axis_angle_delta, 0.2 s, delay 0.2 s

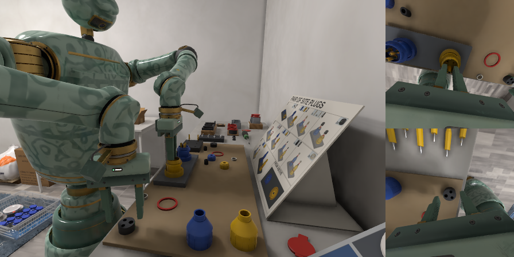R 369 -303 48, 1 0 -100, -94 -34 -1, 49. L 398 -67 89, 0 0 -100, 0 -100 0, 15. Camera 572 -614 303, -19 96 -22, 98 19 -1

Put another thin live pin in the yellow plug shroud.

right position: 0.0 0.0 0.0
left position: 0.0 1.0 2.6
